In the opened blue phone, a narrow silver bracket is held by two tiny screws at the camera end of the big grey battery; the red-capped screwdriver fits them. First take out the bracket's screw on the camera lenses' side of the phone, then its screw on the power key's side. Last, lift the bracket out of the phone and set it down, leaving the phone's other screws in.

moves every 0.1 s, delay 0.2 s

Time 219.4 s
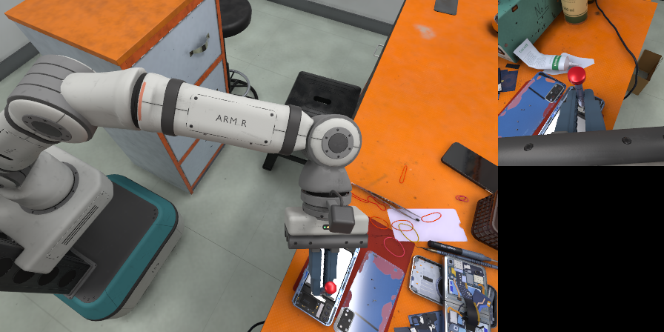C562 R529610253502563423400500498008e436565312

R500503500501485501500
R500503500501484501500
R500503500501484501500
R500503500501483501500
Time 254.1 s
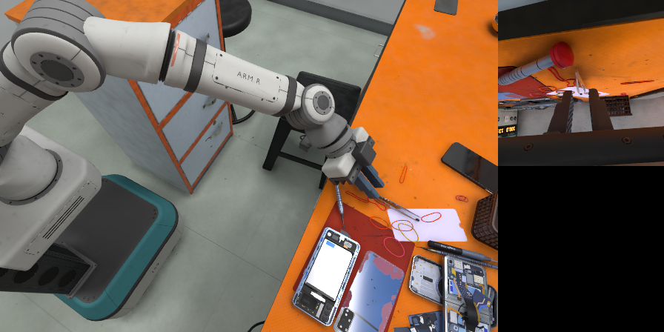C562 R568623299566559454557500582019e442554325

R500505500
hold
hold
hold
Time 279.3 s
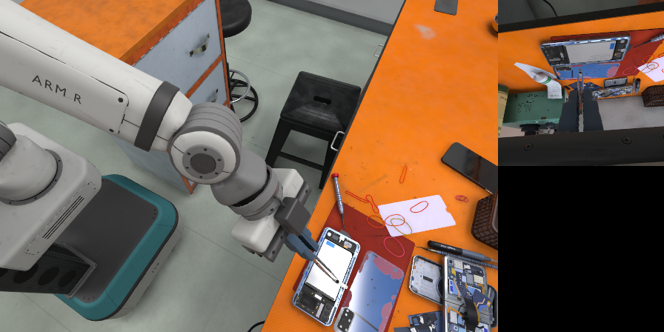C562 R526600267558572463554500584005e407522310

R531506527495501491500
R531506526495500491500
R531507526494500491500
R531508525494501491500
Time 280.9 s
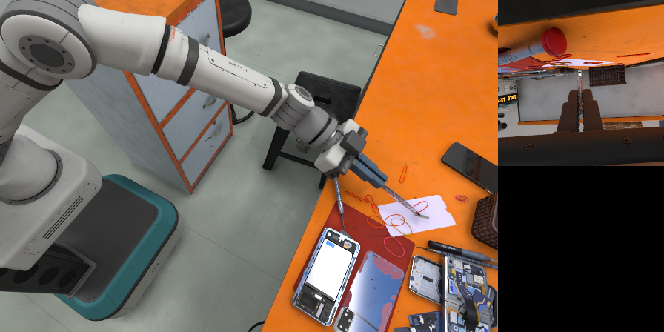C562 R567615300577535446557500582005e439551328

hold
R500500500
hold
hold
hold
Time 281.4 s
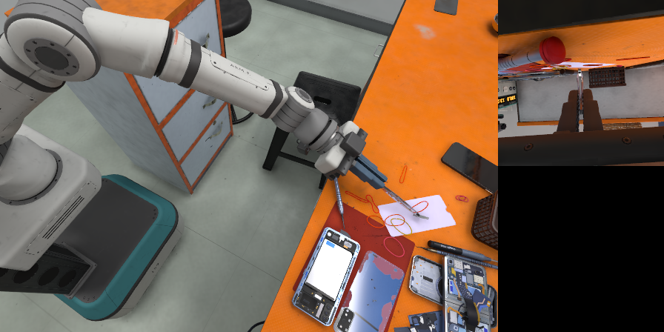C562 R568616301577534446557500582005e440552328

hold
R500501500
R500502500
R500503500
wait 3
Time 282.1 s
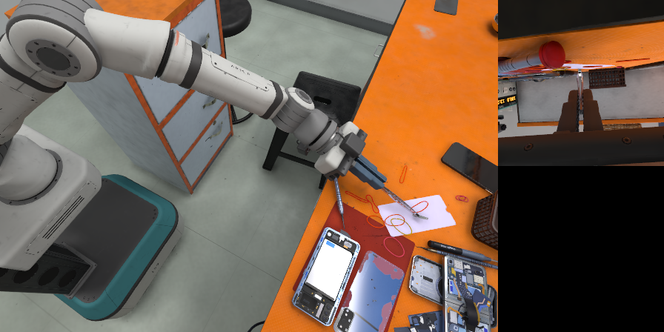C562 R568617301577534446557500582005e440552328

R500500500500500500510
R500500500500500500503
hold
hold
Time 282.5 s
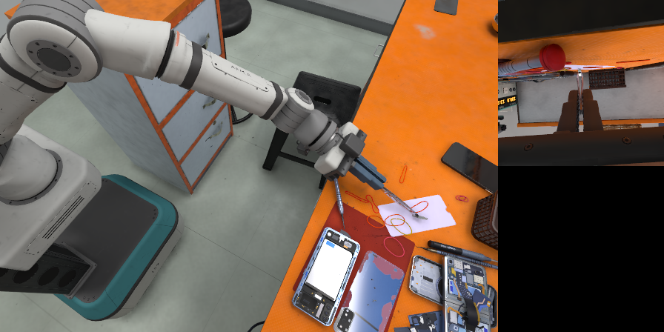C562 R568617301577534446557500582009e440552328

hold
hold
hold
hold
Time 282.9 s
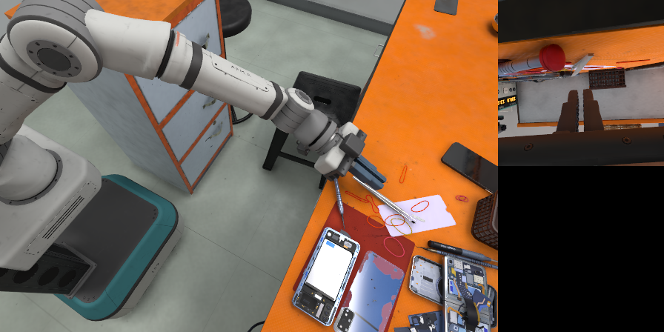C562 R568617301577534446557500582006e441552328

hold
R500500500500500500524
R500498499501501500500
R502496498502502502500
R505497496504504505500
R508501494506507507500
R509504493508508509500
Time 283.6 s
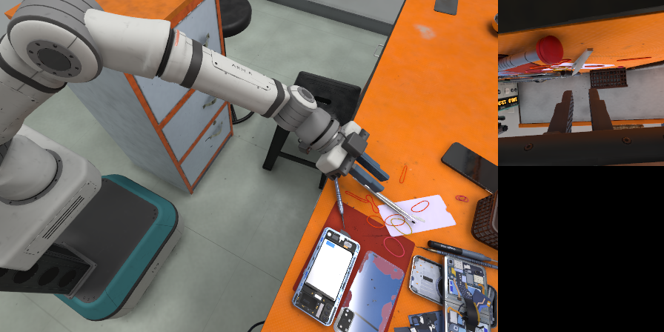C562 R569616300574538445560500580028e441553328

R510505492509509510500
R510505492509509510500
R510507493508508510500
R508505495507506508500
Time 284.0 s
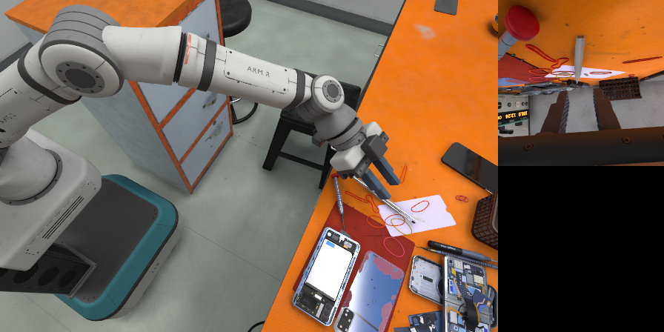C562 R572618297563553442568499573030e445560327

R505504497505505506500
R502502499503503503500
hold
hold
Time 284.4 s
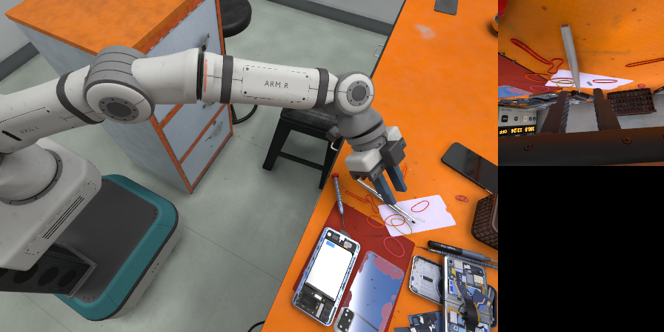C562 R575620295551564443574500567030e451574326

hold
hold
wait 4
R500504501498499498500
R500508502496498497500
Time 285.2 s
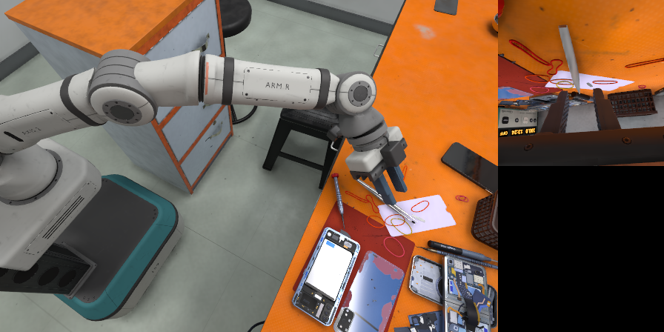C562 R575620295551564443574500567030e452576326

R500510503496497496500
R500509502496497496500
R500507502
R501505502
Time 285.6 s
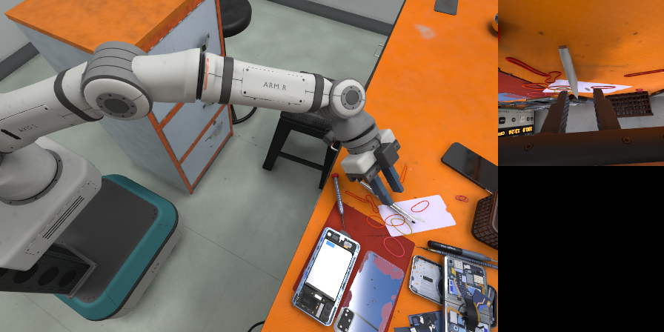C562 R575624296556559442572500569030e451573327

R502501502
R502500501
R503499502
R503498502
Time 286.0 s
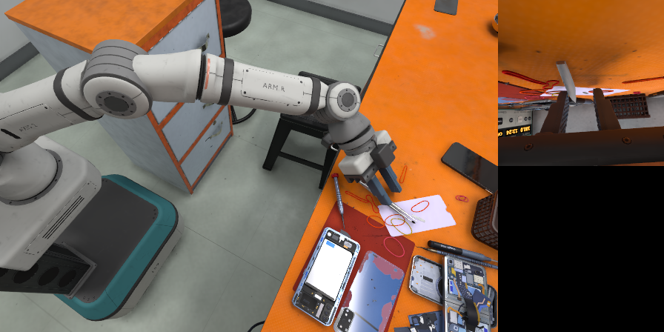C562 R576625297557557441572500570030e451573327

R503497503
R503497503
R503498503
R503499503
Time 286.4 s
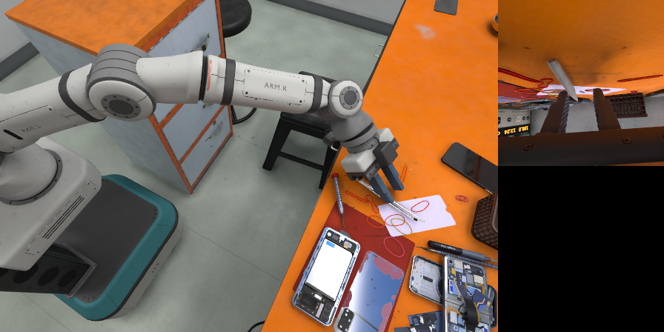C562 R577624298557558441572500570030e452575328

R503499502
R503499502
R501496501
R500495500
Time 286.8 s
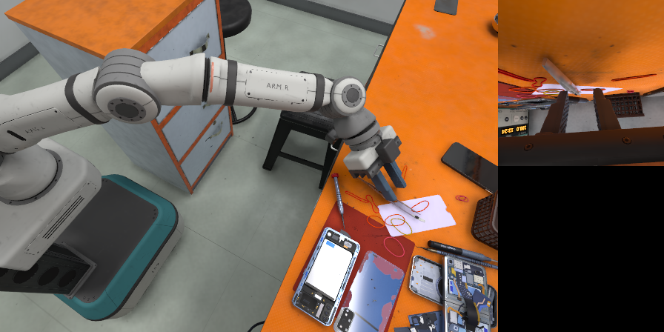C562 R578624299557558441572500570030e452577328

R498491499
R497488498
R498490498
hold
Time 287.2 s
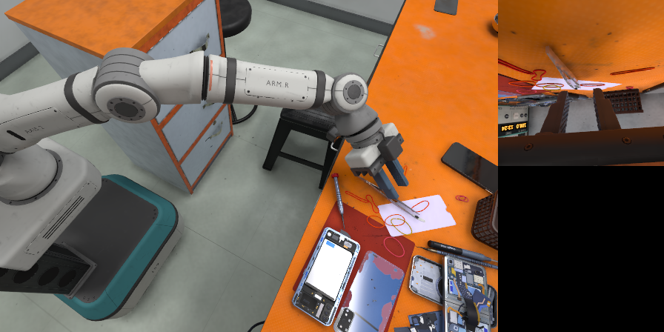C562 R578621299557558441572500570030e452577328

hold
hold
hold
hold
hold
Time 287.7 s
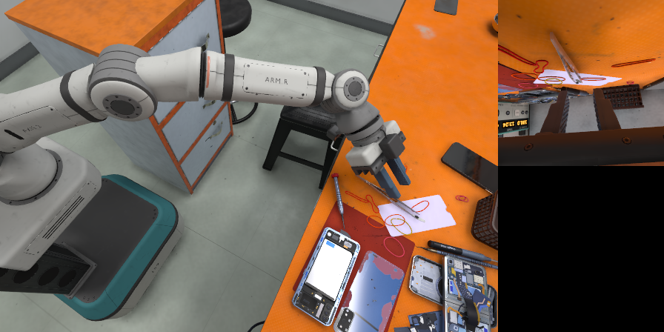C562 R578620299557558441572500570030e452575328

R496493502500500500510
R492485504
R487475507501499501500
R482473509503498503500
R478471511504497505500
R476471512505496506500
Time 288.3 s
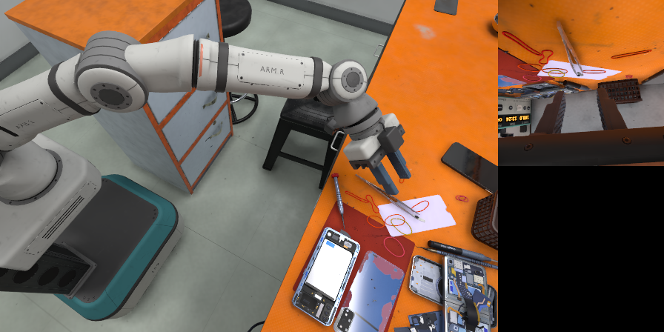C562 R575614300557558442571500570040e449568329

R476473512506496506500
R476474512506496506500
R480479510505496506500
R486485507504497505500
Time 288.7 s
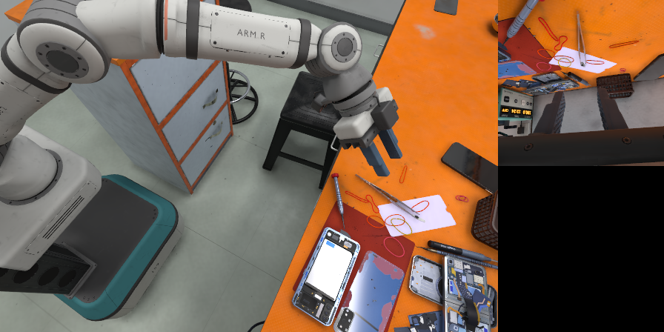C562 R565603305556566449567500574040e440552329

R493493503
R498497501
hold
R500500500
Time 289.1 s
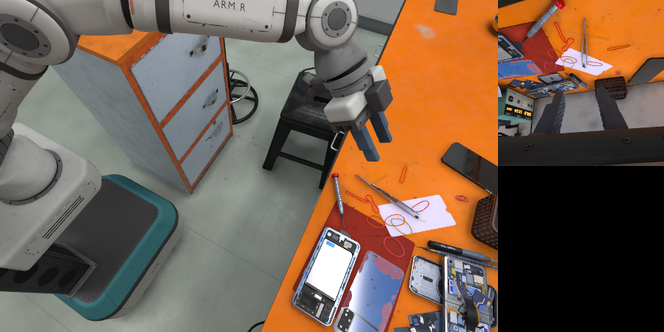C562 R559596308553572455564500577040e435545329

R500501499500500500492
R501508496499501499500
R503517491498502498500
R506529485497504497500
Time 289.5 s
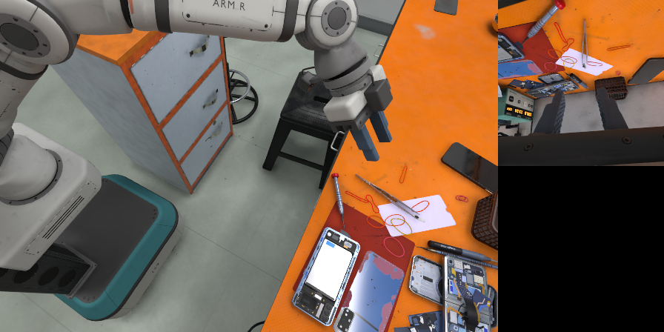C562 R559596308553572455564500577040e435545329

R507536481496505496500
R507538482497505496500
R507534484497504496500
R507530488
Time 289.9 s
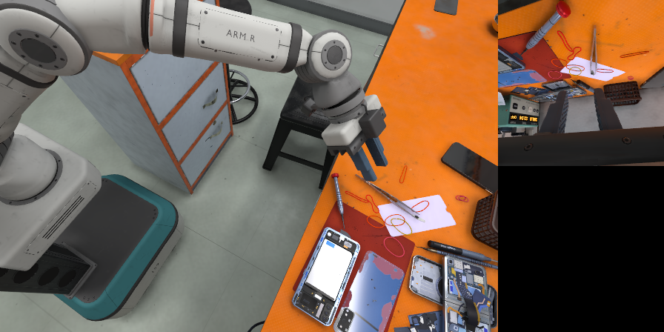C562 R562610301553567448569500572032e439551327

R507527492499501499500
R505519496
R503513498
R501506499
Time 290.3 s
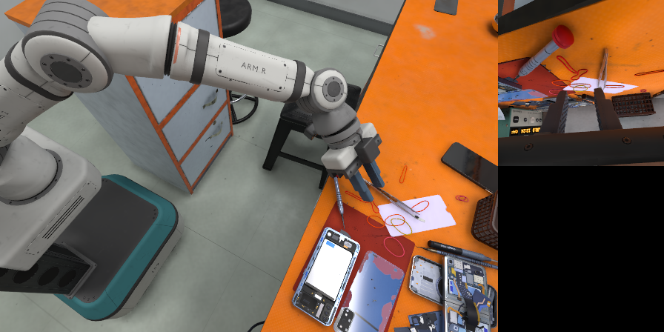C562 R565622297554565446571500570032e443557326

hold
R500500500
hold
hold
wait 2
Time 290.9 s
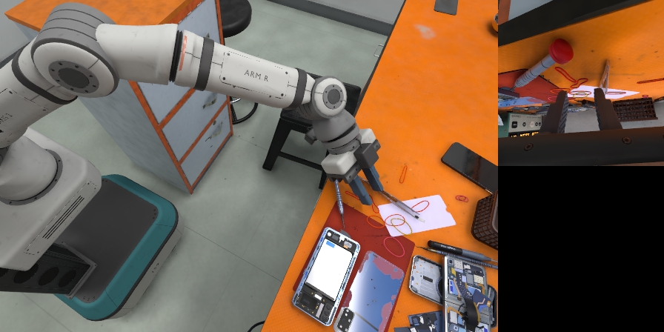C562 R565623297554565446571500570032e444558326

hold
R500503499
R499505498
R499506498
R500504500
R500503500
hold
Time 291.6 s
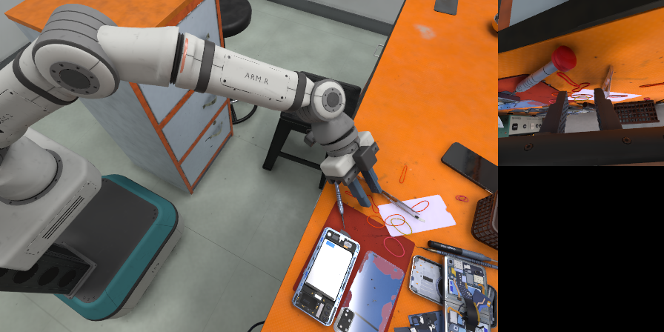C562 R565625296554565446571500570032e444558326

hold
hold
hold
R500500501
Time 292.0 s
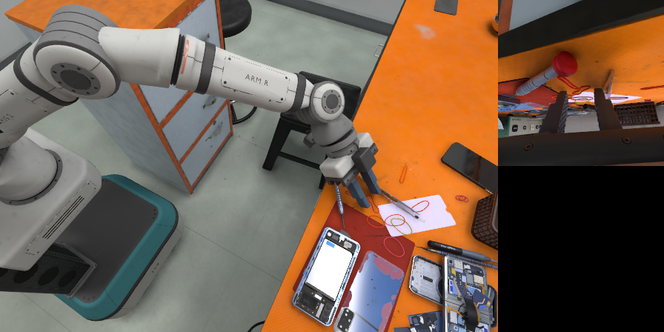C562 R565626296554565446571500570032e444559326

R500501501
hold
R500501499
R500501499
R500501500
R500501500
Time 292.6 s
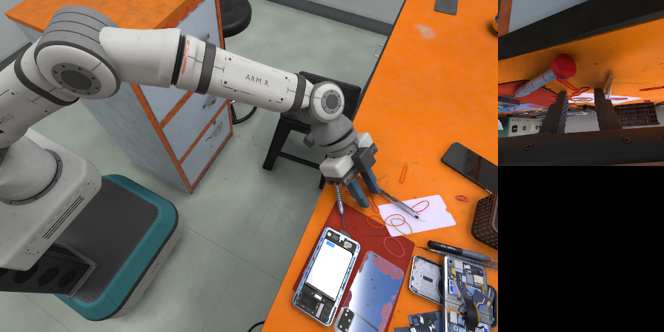C562 R565626296554565446571500570032e444559326

R500501500
hold
R500500500
hold
hold
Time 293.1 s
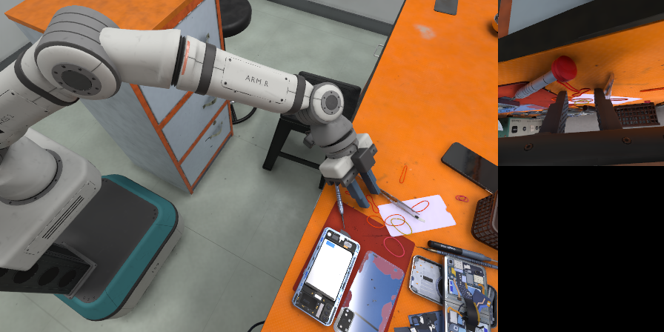C562 R565626296554565446571500570032e445559326

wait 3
R499500499500500500496
R498499499500500500491
R498499498
R498500498500500500487
R497501498
R497500499
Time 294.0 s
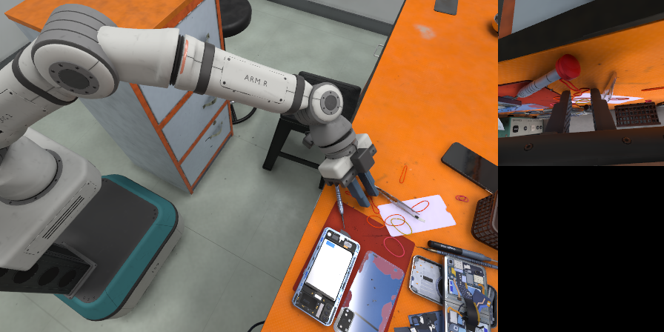C562 R564626296554564446571500570019e444558326

hold
hold
R500497500
R500494500
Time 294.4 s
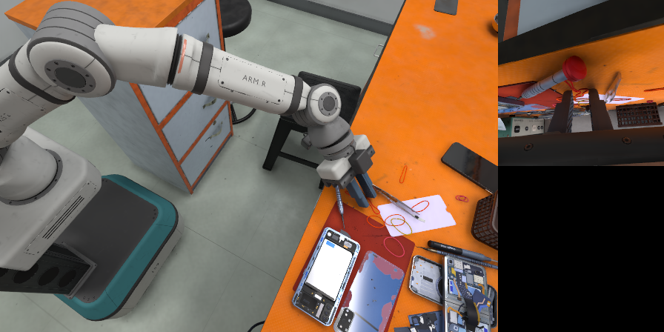C562 R563626295554564446571500570019e444557325

R500486500
R500481500
R500485500
hold
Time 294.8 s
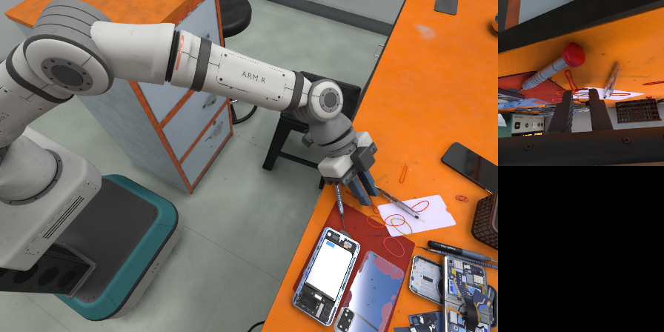C562 R563623295554564446571500570019e443556325

R500500500
hold
hold
R499502500
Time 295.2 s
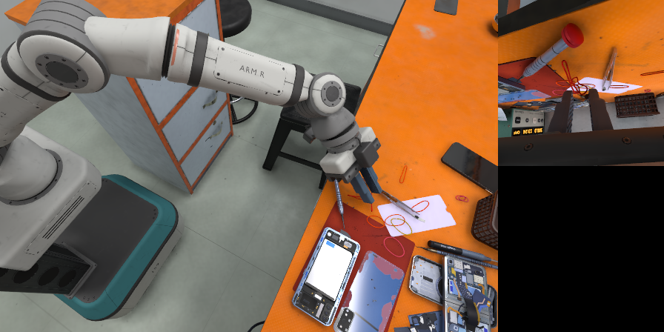C562 R563620296554565446571500570019e442555325

R497503501
R496504502
R496504502
R496505502
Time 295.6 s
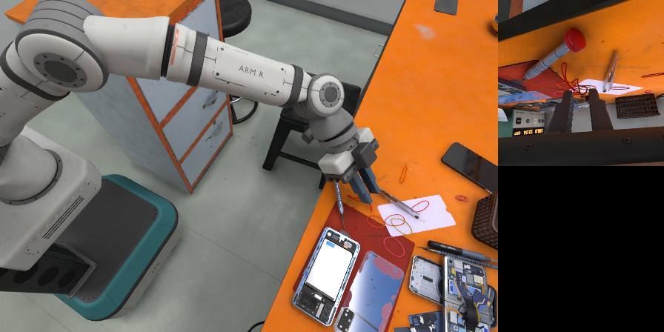C562 R563621296554565446571500570019e442555325

R496506502
R496506502
R496507501
hold
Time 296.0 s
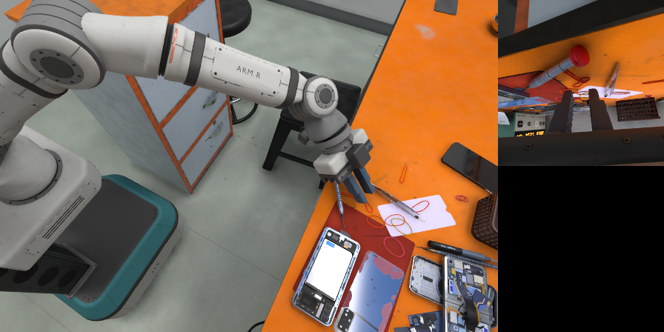C562 R561623297554564446571500570019e441554326

hold
hold
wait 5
R503498497500500500506
R507497493
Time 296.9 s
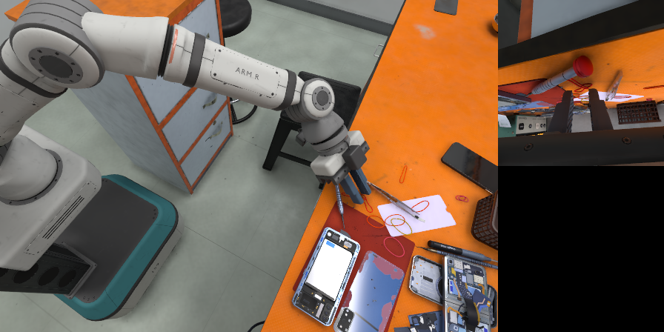C562 R560625297554565446571500570019e441554326

R511498490
R512501490
R508504493
R503505497
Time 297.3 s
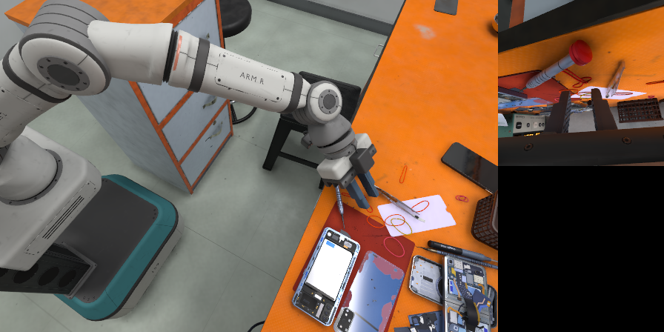C562 R564624293554565446571500570025e444557324

R500505499
R500504500
R501502500
R502500501
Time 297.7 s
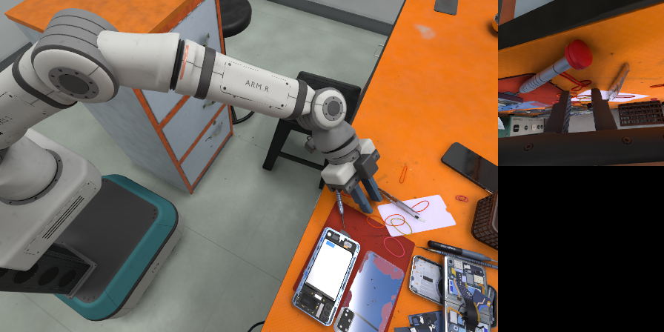C562 R565626293554565446571500570025e445559324

R503500501
R503500502
R503500502
R503500502
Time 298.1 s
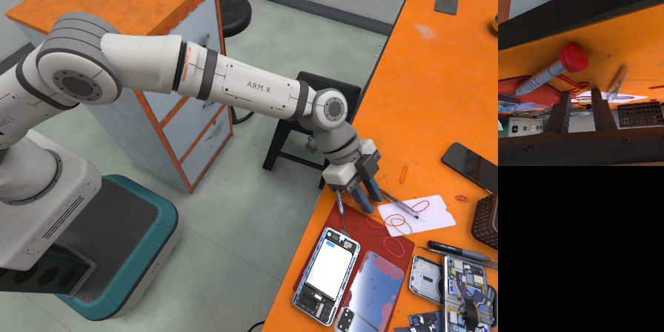C562 R566626293554565446571500570025e445560324

R503500501
R503500501
hold
hold
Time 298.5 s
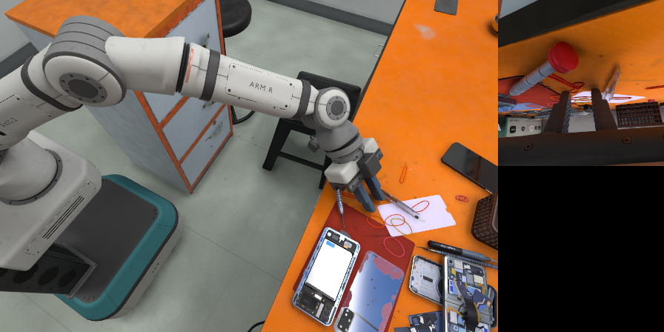C562 R567626294554565446571500570025e446562324

hold
R499499499
R498496499
R498492499
R499488500
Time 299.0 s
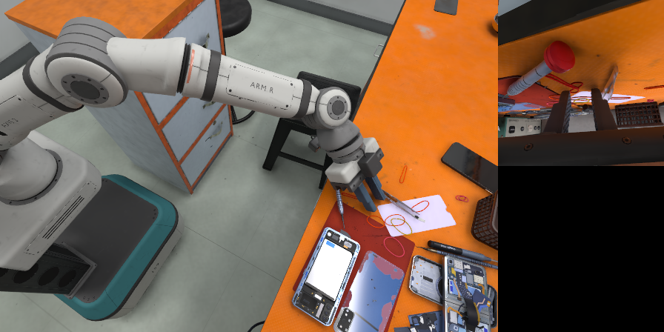C562 R567626294554565446571500570025e446561324

R499486500
R500490500
R500495500
hold
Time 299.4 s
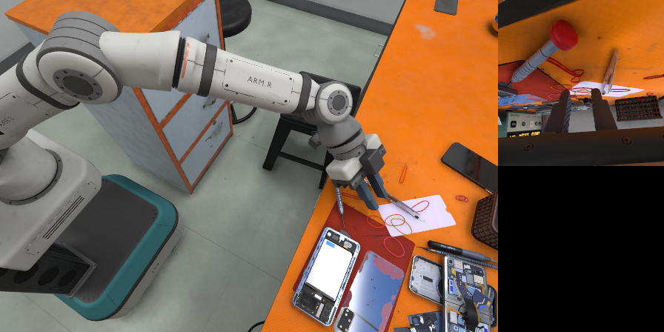C562 R567622294554565446571500570025e445560324

hold
R497492501500500500515
R494484503
R489474508501499501500
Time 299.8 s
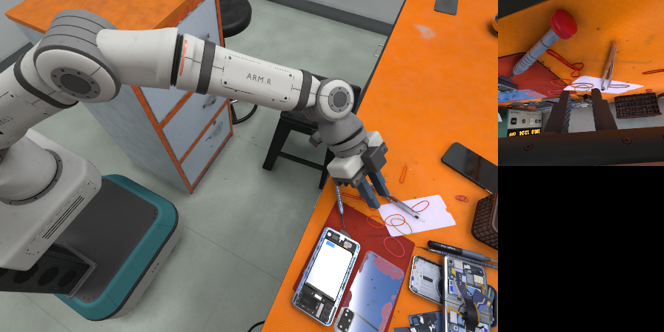C562 R567621294554565446571500570025e445559324

R486471512502498502500
R484468515503497503500
R483469516503496504500
R483469517504495505500
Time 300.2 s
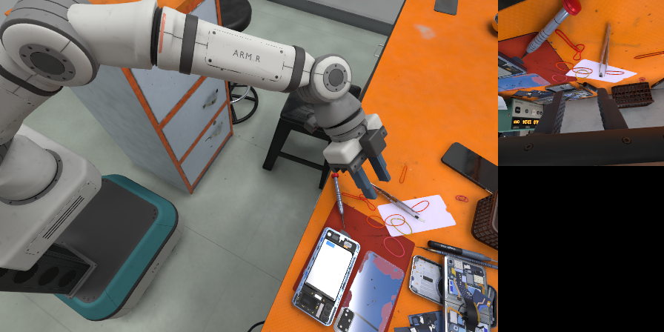C562 R561609298554567449569500572040e438549326

R483470517504495505500
R486475514503496504500
R489483510502498503500
R494492505
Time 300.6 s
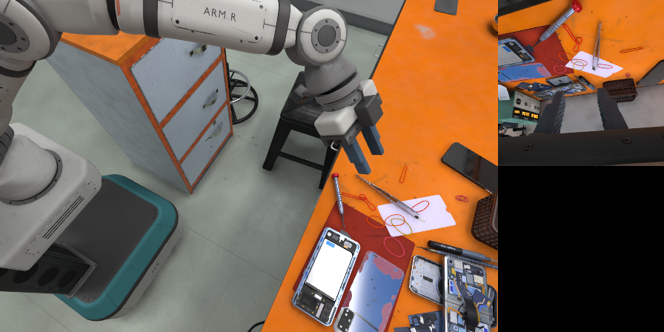C562 R555597304553572455565500576040e433542327

R498497502501500501500
hold
hold
hold
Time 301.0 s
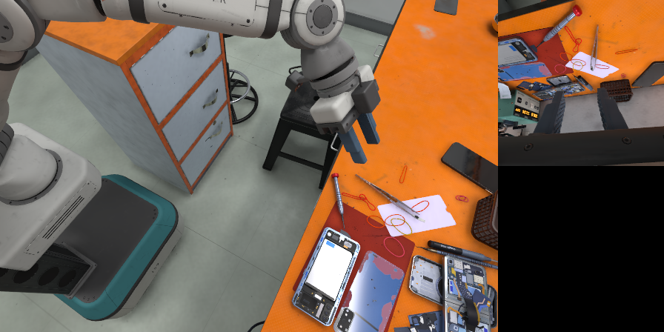C562 R553594306552574457564500577040e430539327

hold
hold
hold
hold
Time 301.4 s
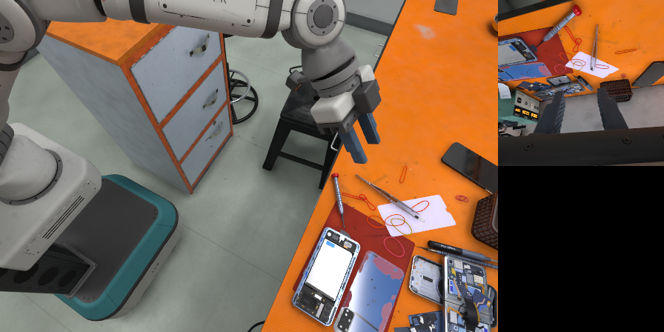C562 R553594306552574457564500577040e430539327

hold
hold
hold
hold
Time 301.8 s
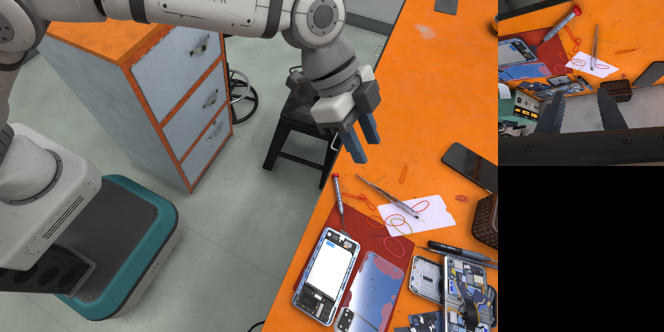C562 R553594306552574457564500577040e430539327

done
